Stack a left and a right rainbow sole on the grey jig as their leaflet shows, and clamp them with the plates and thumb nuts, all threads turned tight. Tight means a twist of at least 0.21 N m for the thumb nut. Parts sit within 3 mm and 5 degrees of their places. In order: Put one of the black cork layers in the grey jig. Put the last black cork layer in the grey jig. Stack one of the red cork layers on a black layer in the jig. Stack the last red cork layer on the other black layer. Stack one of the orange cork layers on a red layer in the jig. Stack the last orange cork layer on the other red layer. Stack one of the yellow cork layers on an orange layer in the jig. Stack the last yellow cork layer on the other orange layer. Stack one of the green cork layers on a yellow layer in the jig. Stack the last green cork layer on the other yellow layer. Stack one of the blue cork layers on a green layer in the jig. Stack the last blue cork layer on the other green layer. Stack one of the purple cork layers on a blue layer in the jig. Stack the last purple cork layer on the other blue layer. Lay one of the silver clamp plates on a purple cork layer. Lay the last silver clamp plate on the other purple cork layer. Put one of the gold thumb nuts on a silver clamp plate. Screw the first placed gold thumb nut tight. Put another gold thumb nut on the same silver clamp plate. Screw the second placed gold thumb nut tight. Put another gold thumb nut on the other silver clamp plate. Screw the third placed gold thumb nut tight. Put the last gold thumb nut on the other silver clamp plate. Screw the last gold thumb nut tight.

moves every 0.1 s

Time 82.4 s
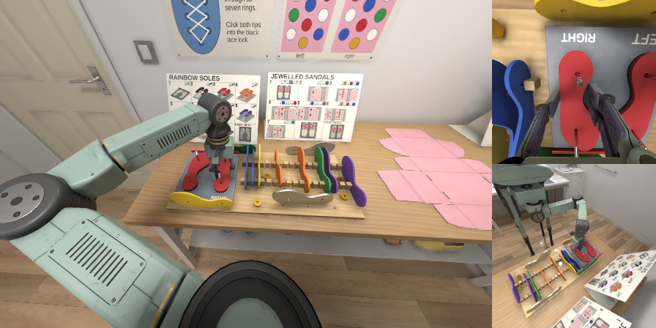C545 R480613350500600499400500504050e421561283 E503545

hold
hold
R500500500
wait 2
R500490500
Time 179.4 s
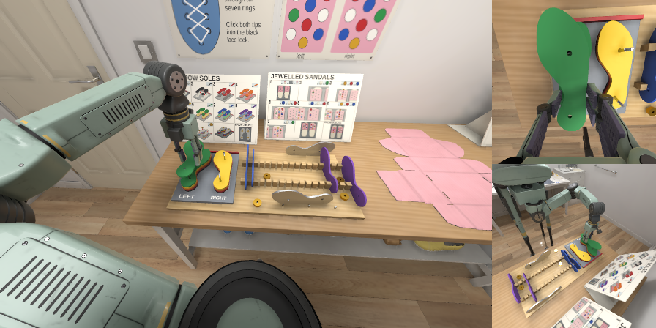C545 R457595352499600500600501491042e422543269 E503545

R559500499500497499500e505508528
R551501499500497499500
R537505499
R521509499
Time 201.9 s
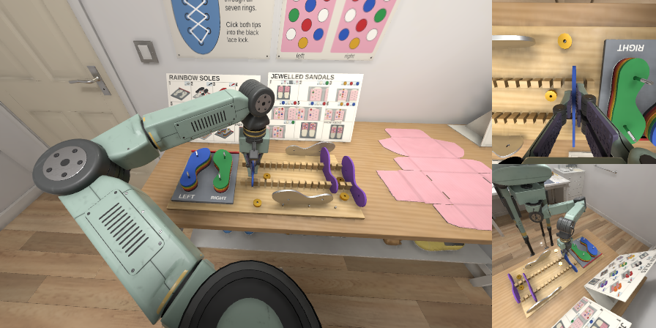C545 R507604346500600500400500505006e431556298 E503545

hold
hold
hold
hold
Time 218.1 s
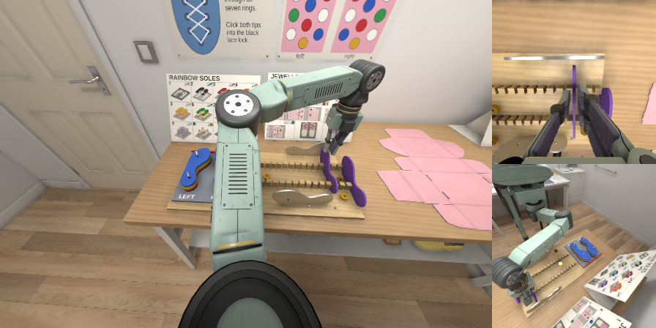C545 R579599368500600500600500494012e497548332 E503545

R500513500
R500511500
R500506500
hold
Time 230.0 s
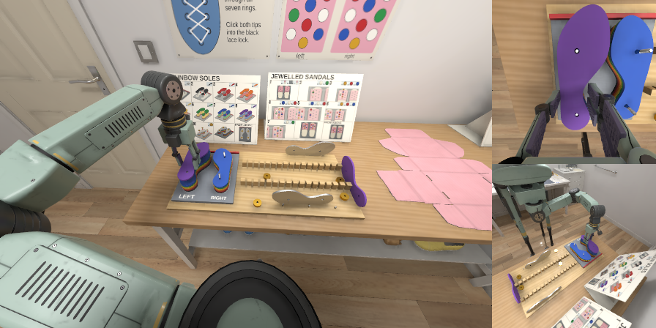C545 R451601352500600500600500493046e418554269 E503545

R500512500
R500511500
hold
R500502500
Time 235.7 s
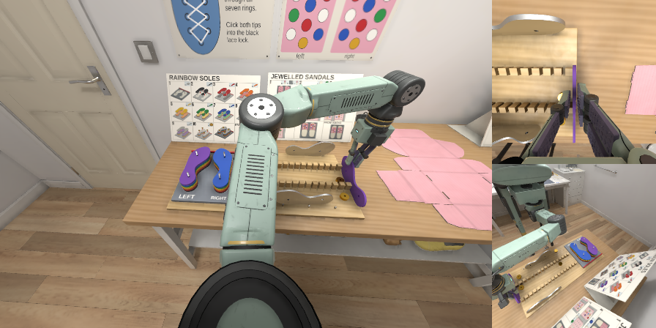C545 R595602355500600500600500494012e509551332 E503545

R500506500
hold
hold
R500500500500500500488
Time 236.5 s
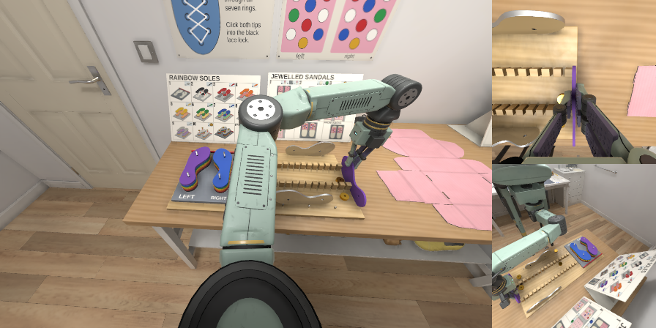C545 R595604355500600500600500495006e508551333 E503545

hold
hold
hold
R500489500
R500476500
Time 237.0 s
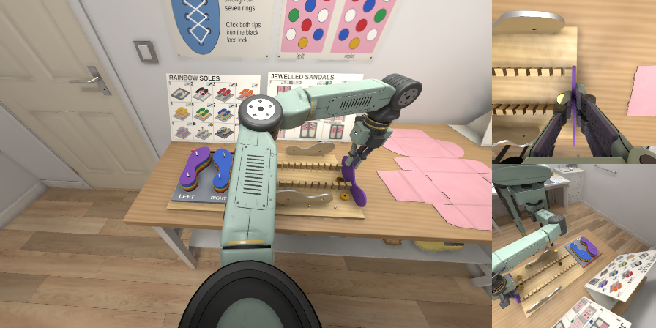C545 R595602355500600500600500494005e509551332 E503545

R500460500
R500452500
R500457500
R500471499
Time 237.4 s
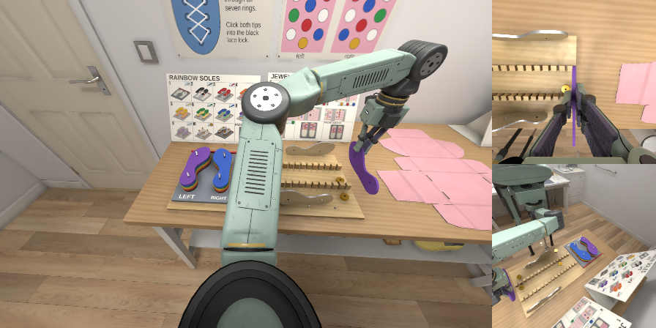C545 R595585355500600500600500495005e511543329 E503545

R500487500
hold
hold
hold
R500499500
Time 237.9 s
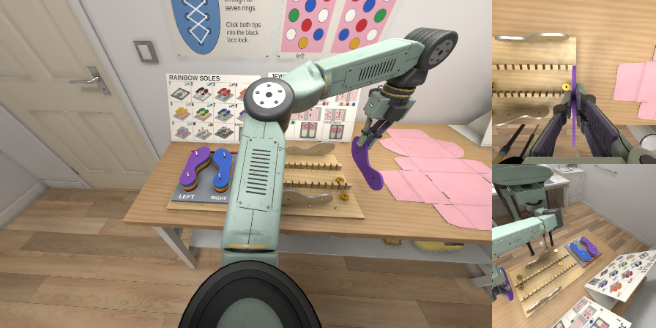C545 R595581355500600500600500495005e512541328 E503545

R498497500
R488498501500500499500
R475499502
R461500504500500498500
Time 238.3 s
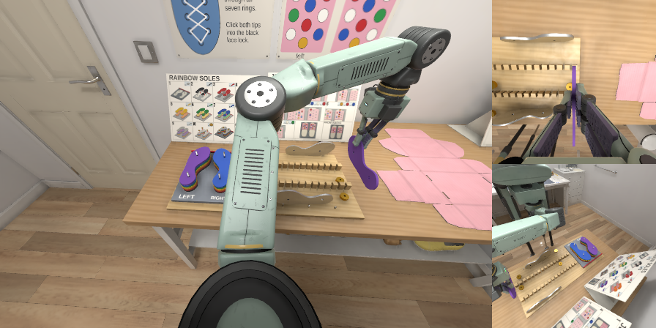C545 R590581355500600500600500495005e506541328 E503545

R449500505500500498500e448503500
R441500506499500497500
R438500506
R435499506499500498500
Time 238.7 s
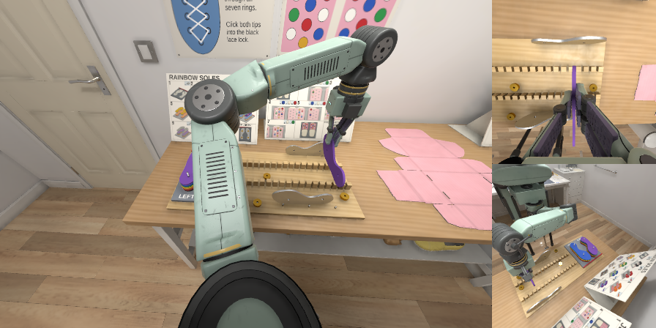C545 R566580358505600500600496495005e482542327 E503545

R436499505499500498500
R436500506499500498500
R435501506499500498500
R436500506499500497500e452516478
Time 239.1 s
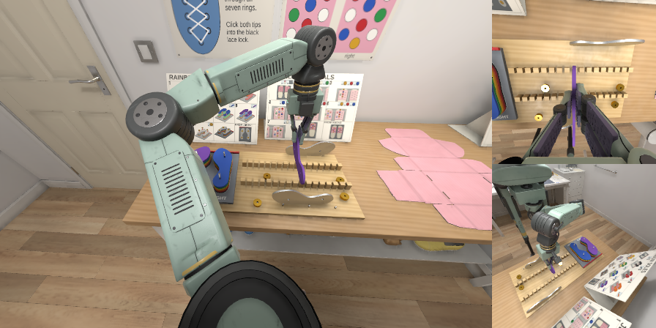C545 R539580360509600500599492494005e458546318 E503545

R434500506499500497500
R435500506499500498500
R435500506499500498500e464505469
R436500506500500498500e468499466
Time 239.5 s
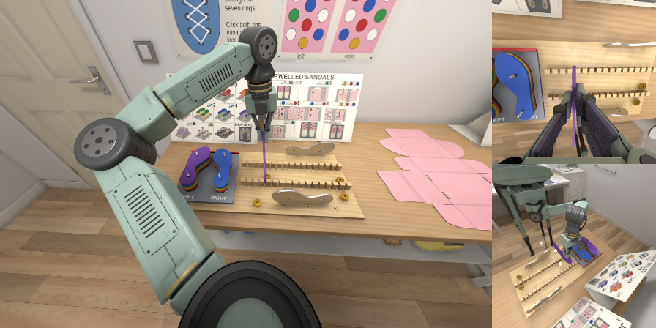C545 R515581362513599499599487495005e440551307 E503545

R435500506500500498500e472502468
R435500506499500498500e476505471
R436500506499500498500e481498471
R437500506500500498500e484498474
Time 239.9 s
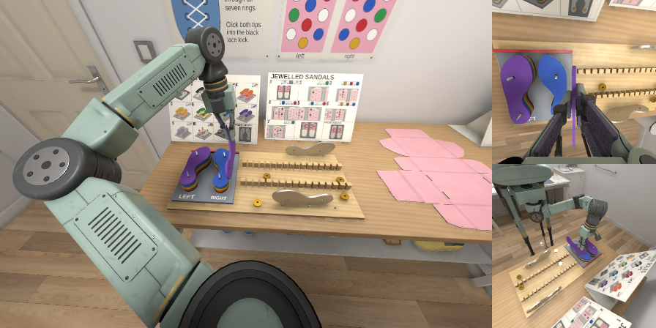C545 R484581365517599499598483495005e430552294 E503545

R435500506500500498500
R435501506500500497500e490499482
R436501507500500498500e494495484
R436499506500500498500e497497492
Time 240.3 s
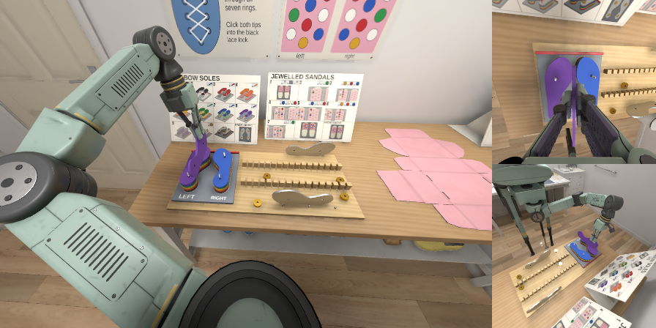C545 R456581368522598499597478494005e425552286 E503545

R436500506500500498500
R436502506500500498500
R440507506500500499500e504498506
R454522505500499499500e501503503
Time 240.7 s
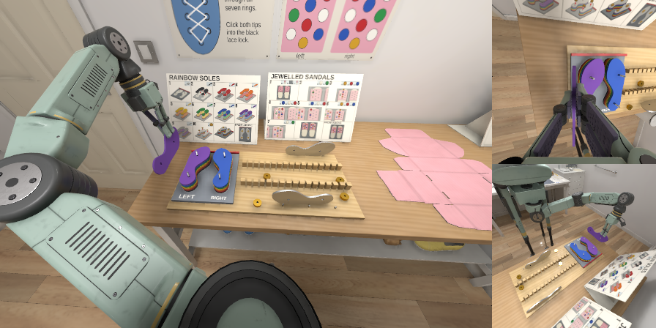C545 R429582370526597498596474494005e425552287 E503545

R472539503e494514498
R488550502
R496550501
R500539500
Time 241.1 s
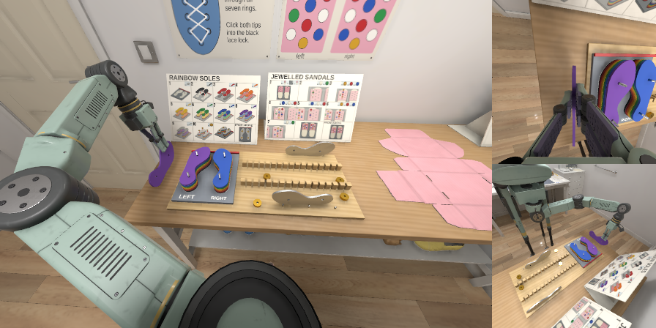C545 R422601371526597498596474495005e422560285 E503545

R501526500500500500530
R501512500
hold
hold
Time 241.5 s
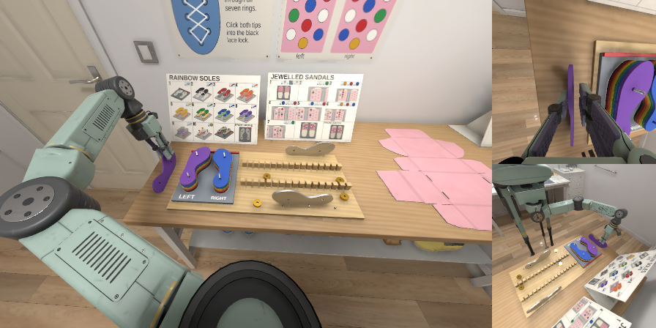C545 R422608371526597498596474495022e421564284 E503545

hold
hold
R499501500500500501528
R495507500501500505500
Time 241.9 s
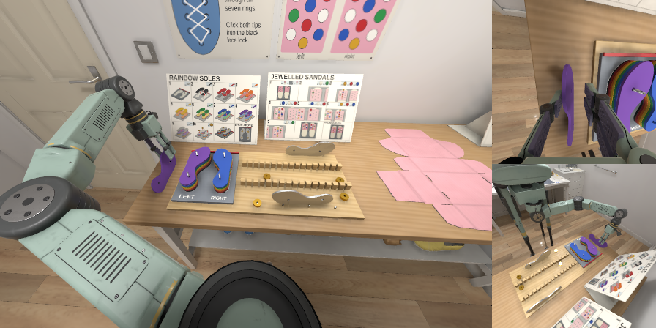C545 R422608371525597498597475495037e421564284 E503545

R490515501501500509500
R487521501501500513500
R486522499501501515500
R491517490501502513500
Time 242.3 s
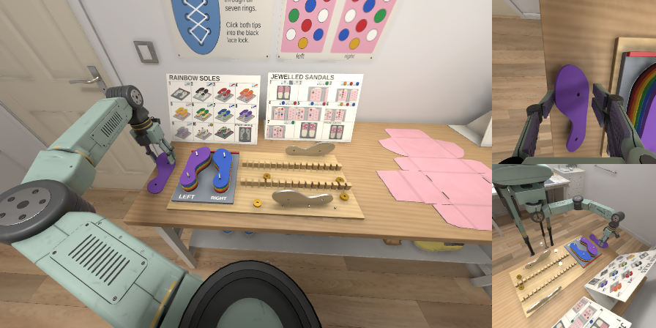C545 R417615371508600500599492494064e420564282 E503545

R499511479501504509500
R506504469500506504500
R511499463500507501500
R510496469500506500500
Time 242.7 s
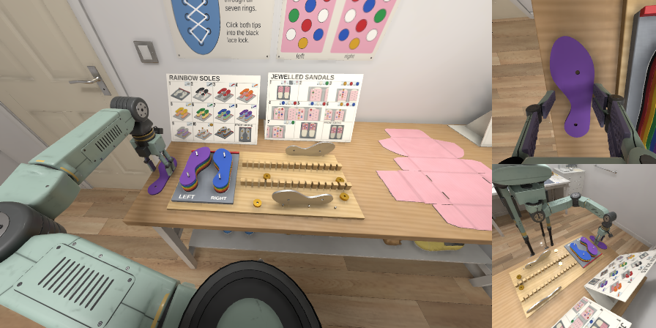C545 R419618359500600500599500486064e416562269 E503545

R508497478500504500500
R504499489499502499500
R502500496
hold
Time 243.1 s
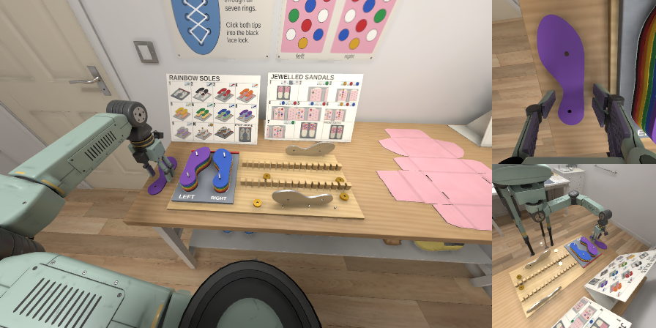C545 R421617353500600500598500483064e414561263 E503545

hold
hold
R498504500500499500500
R497509501500497500500
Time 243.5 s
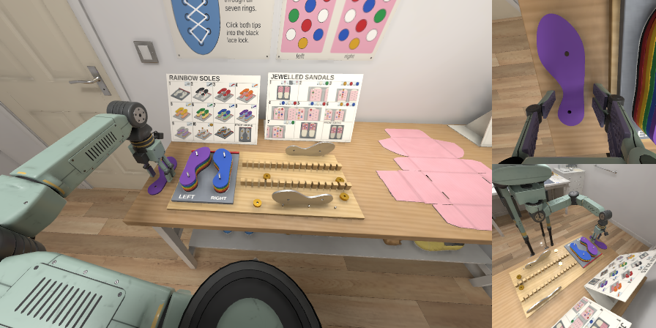C545 R420618353500600500599500484064e414562263 E503545

R498510501
R499508501
R500505500
hold
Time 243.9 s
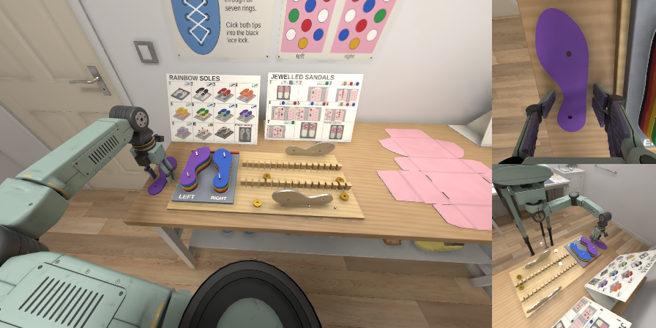C545 R420621353500600500599500485064e414563263 E503545

hold
R500499500500500500460
R500499500500500500460
R500500500500500500460
R500500500500500500460
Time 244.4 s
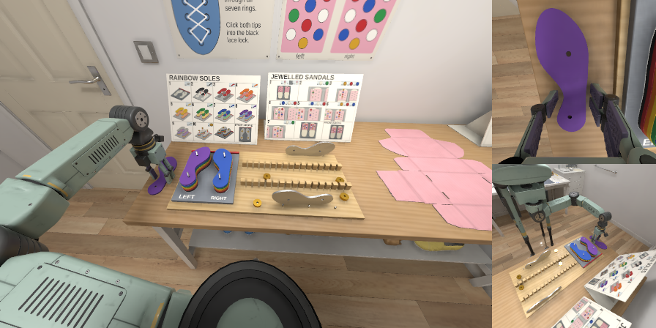C545 R420621353500600500599500485051e414563263 E503545

R500500500500500500460
R500501500500500500460
R500501500500500500490
R500501500500500500490
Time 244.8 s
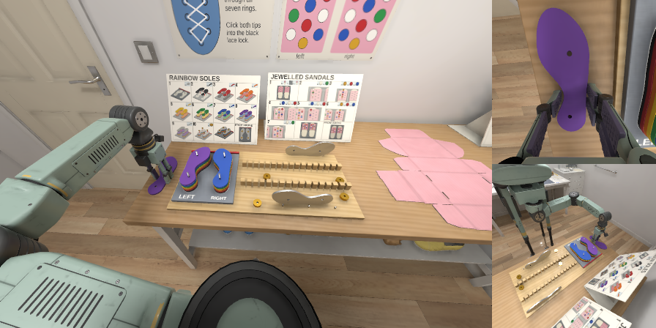C545 R420621353500600500599500485043e414563263 E503545

R500501500500500500490
hold
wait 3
R500491500
R500479500
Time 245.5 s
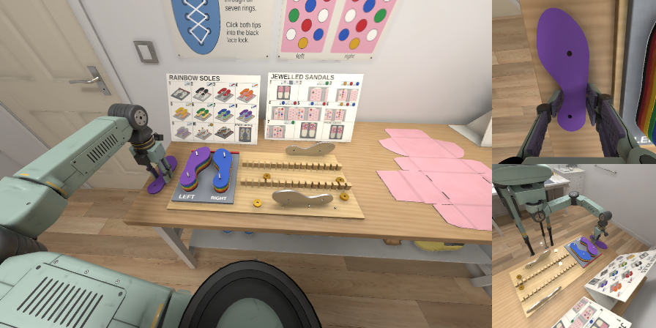C545 R420619353500600500599500485042e414563263 E503545

R500462500
R502451500
R513450500500499500500
R528458499
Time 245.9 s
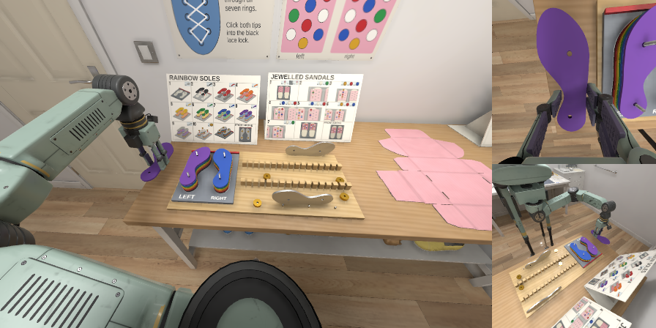C545 R424599353500600501599500486042e417554264 E503545

R545475499499498500500
R557491499499497500500
R563500499
R561500498500498499500
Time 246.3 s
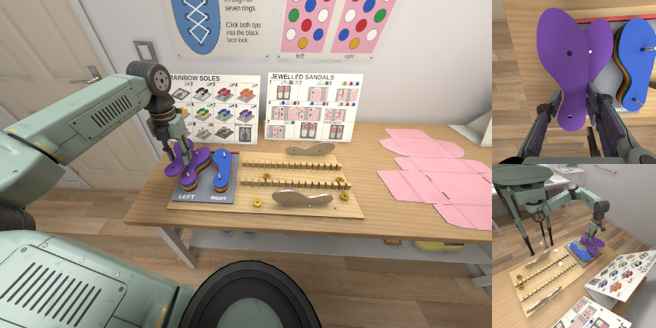C545 R448595353499600500599501489042e420547267 E503545

R562500498500497499500
R561500498500497499500
R559500498500497499500e509500525
R552501499e506509527
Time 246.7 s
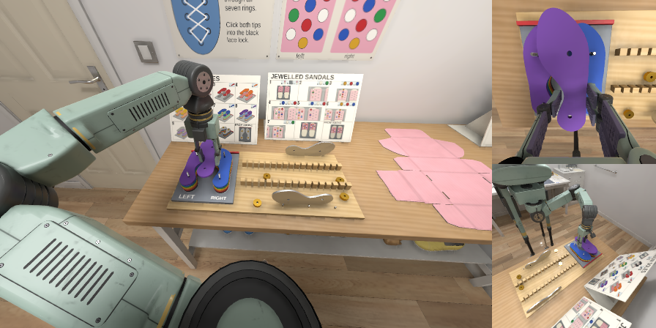C545 R473595352500600500600500494042e423544275 E503545

R536506500500499499500e504509521
R519510500e502505511
R507507499e500503503
hold
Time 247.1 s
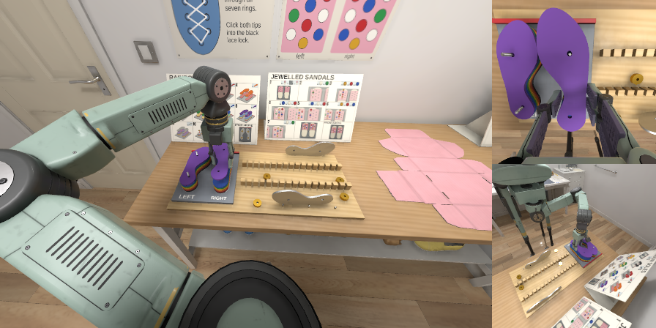C545 R481598351500600500600500494042e425547281 E503545

R500500500
hold
hold
R500504500500499500500
R500508499501498500500
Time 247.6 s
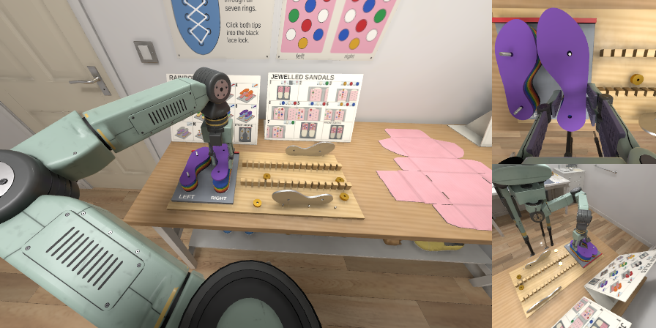C545 R481599351500600500600500495042e425547281 E503545

R500511499
R500512500
R500512500
R500511500
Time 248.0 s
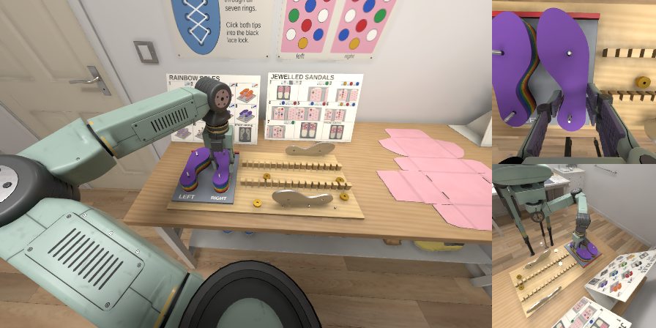C545 R481604351500600500600500496042e424549281 E503545

R500506500
hold
hold
R500502500
R500504500
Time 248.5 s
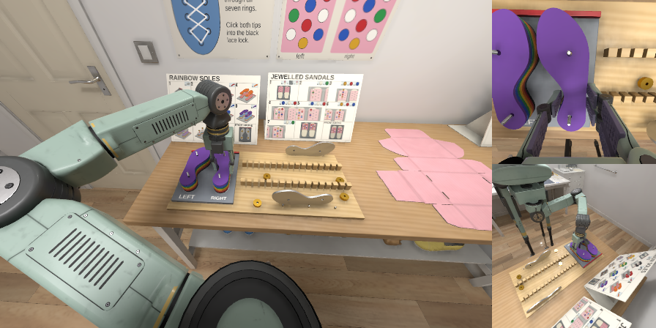C545 R481606351500600501600500496042e423550281 E503545

R500504500
hold
hold
R500501500500500500510
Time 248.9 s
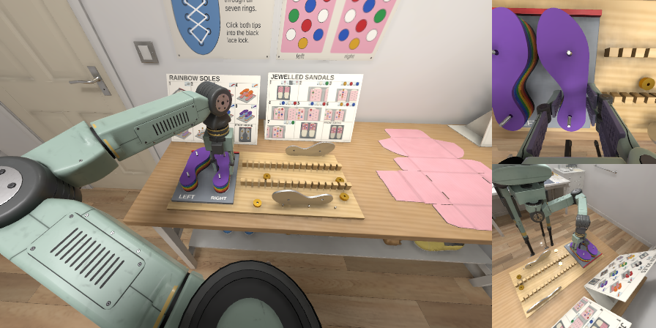C545 R481606351500600500600500496042e423550281 E503545

hold
hold
hold
hold
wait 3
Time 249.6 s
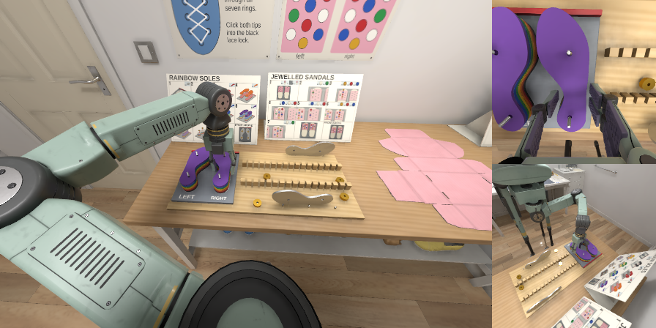C545 R481606351500600500600500496053e423550281 E503545

R500489500
R502477501500501500460
R512466504500506500500
R526464508500512500500
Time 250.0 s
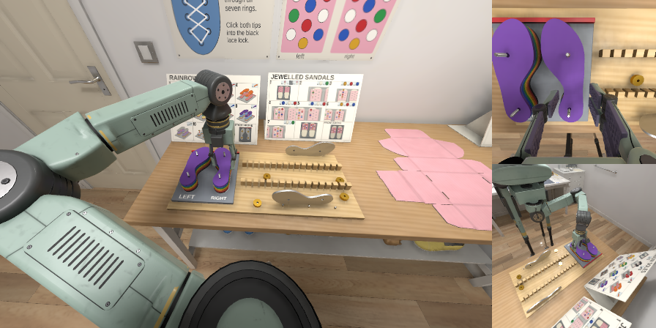C545 R483598352501600500600500492049e425547283 E503545

R543475514500519501500
R557491519500525501500
R564500521500528500500
R565501521500529500500
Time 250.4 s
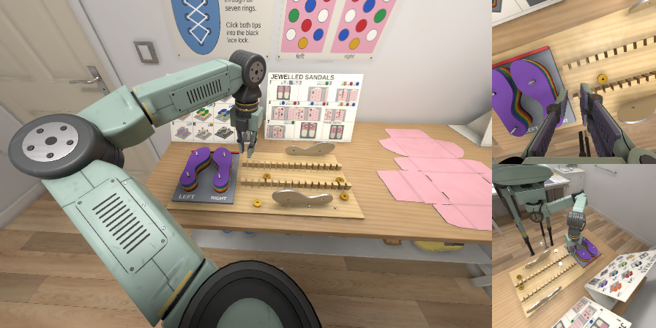C545 R501591358500600500594500465021e438544300 E503545

R564500521500529500500
R563500521501528500500
R565501521501529499500
R564501520501529499500
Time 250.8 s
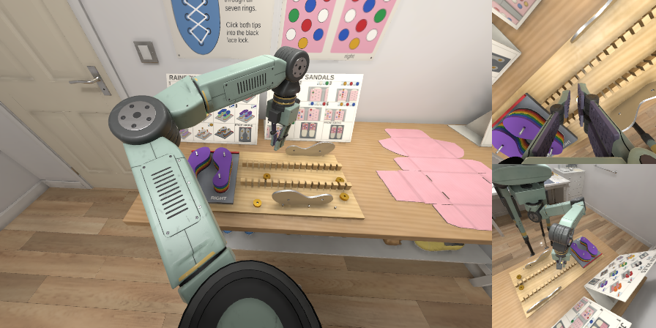C545 R531591368500600500567500426013e458545318 E503545

R564501521501529499500
R564501521501529500500
R564501521501528500500
R564501521501528500500
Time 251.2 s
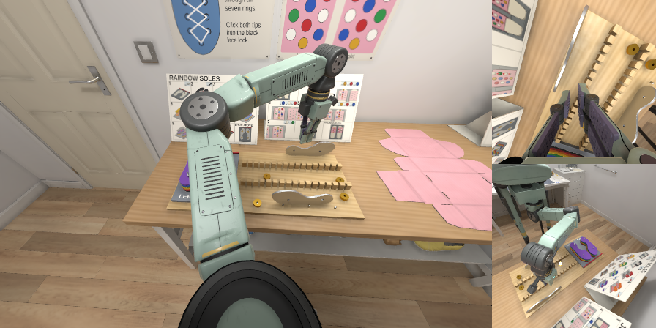C545 R559591376500600500531500405013e484548330 E503545

R560503520501527499500
R552505518501524499500
R533511512501515500500
R516516506501507500500
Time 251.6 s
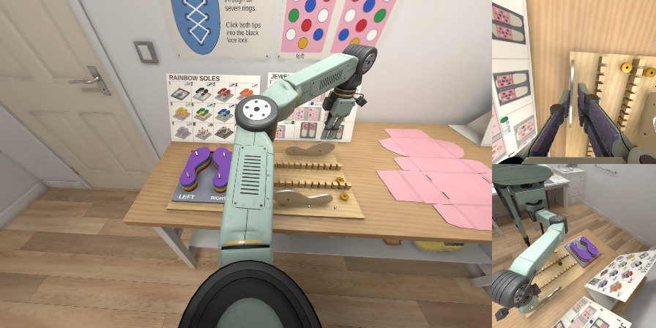C545 R580593383499600499499499400013e508552333 E503545

R504513503502503499500
R501505501
hold
hold
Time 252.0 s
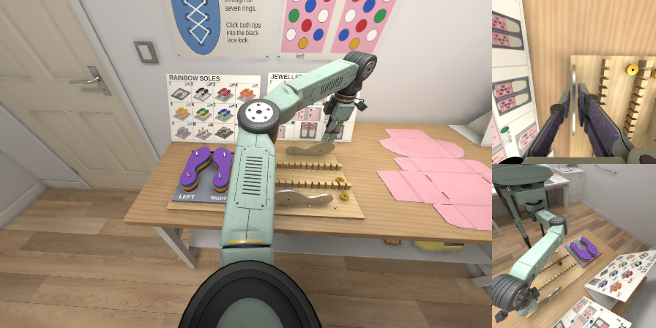C545 R581597384500600501496501400013e508554333 E503545

hold
R499504501
R499508500
R500512500
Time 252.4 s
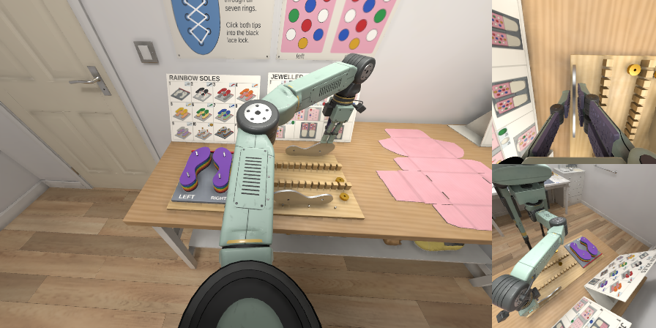C545 R581599384500600501496501400013e507554334 E503545

R500514500
R500513500
R500510500
R500506500
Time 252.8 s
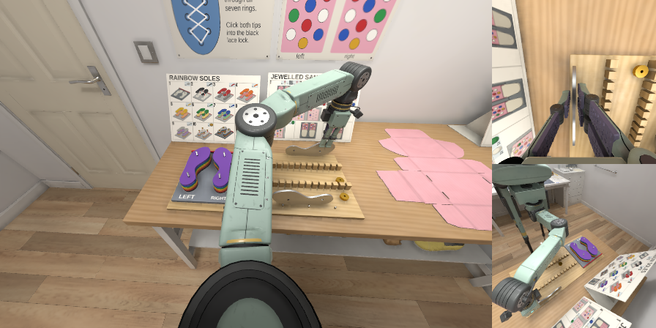C545 R581604384500600501496501400013e506557334 E503545

hold
hold
R500500500500500500487
hold
hold
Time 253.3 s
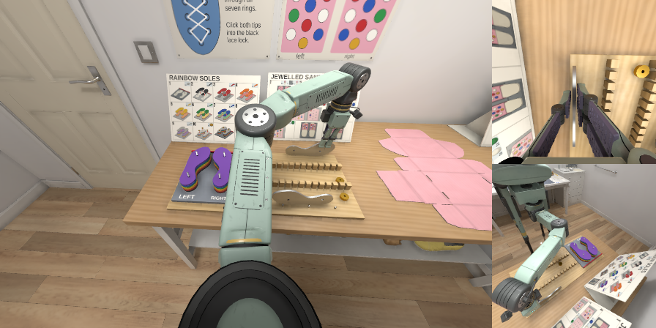C545 R581604384500600501496501400007e506557334 E503545

hold
hold
hold
hold
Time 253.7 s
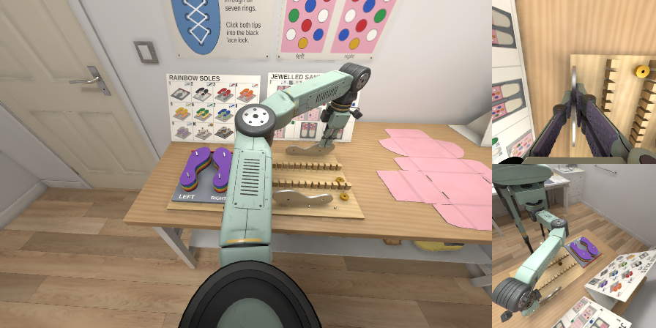C545 R581604384500600501496501400006e506557334 E503545

hold
R500489500
R500475500
R500459500
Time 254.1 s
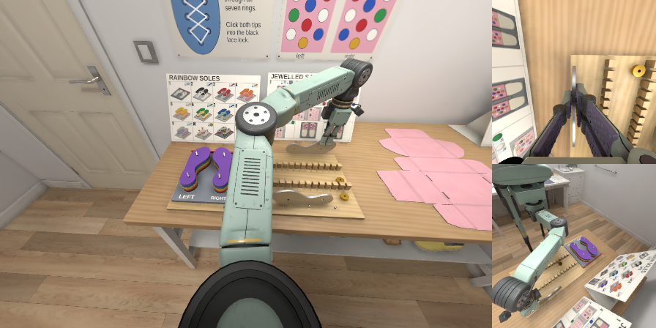C545 R581600384501600500496501400006e507555334 E503545

R500450500500500501500
R500457499
R501472499
R500487500
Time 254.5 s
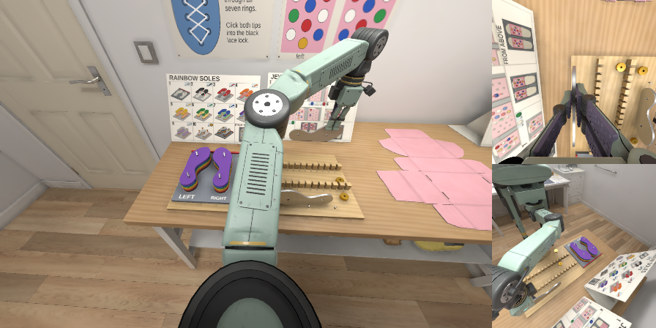C545 R581583384500600500496500400006e513547331 E503545

R500495500
hold
hold
R500499500
R498497500500499500500
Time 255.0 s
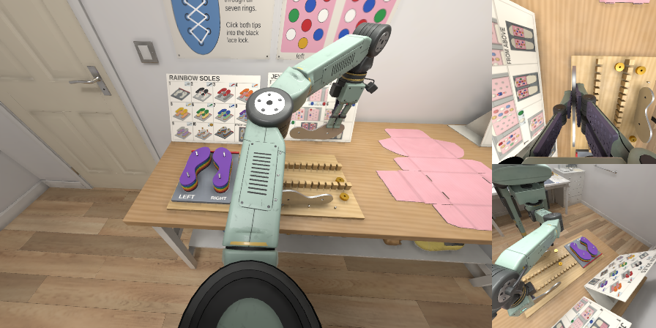C545 R581581384500600500496500400006e513547330 E503545

R488497499500497501500
R475499498501494501500
R459500498501489501500
R447499496501486502500
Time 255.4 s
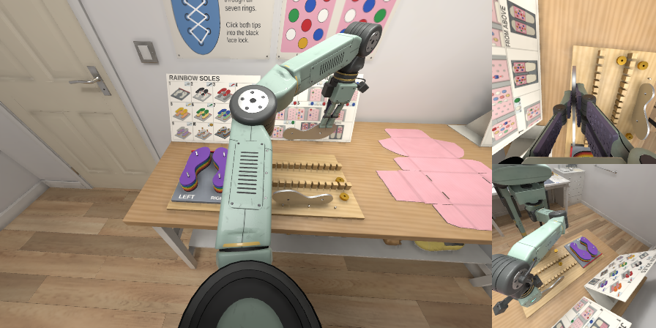C545 R571581383499600502505502400006e502545331 E503545

R439499495502484502500
R434499495502482503500
R433499495501482503500
R432499495501482503500
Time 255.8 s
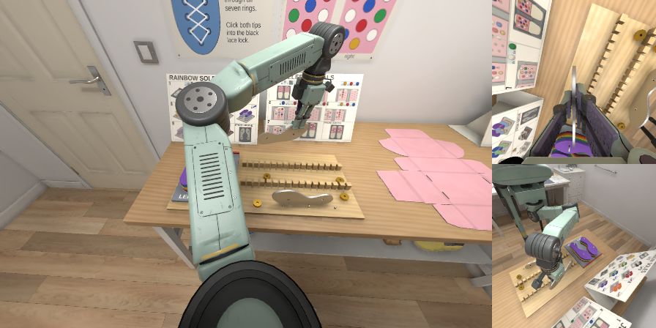C545 R544581381495600505530506405006e477542326 E503545

R433499495502482503500
R433499495502482503500
R433499494502482502500
R433499495502482502500e460500473
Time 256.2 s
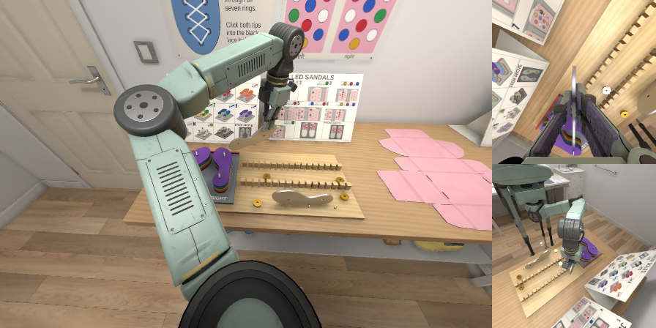C545 R516581379491599506553510416006e457540315 E503545

R431499495502482503500
R434499495501482503500
R432499495502481503500
R434499494502482503500
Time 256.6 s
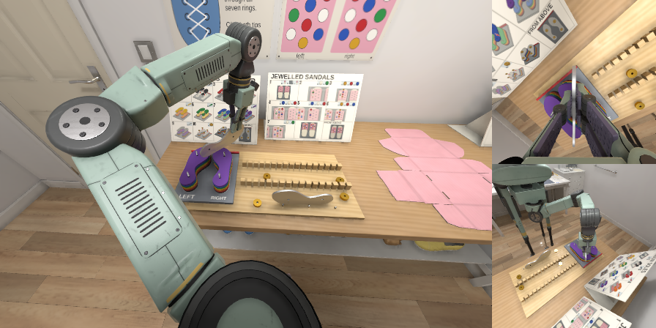C545 R487580377486599506573515434006e442540303 E503545

R433500494502482503500
R433500495502482503500
R433500495502482503500
R433499495502482503500
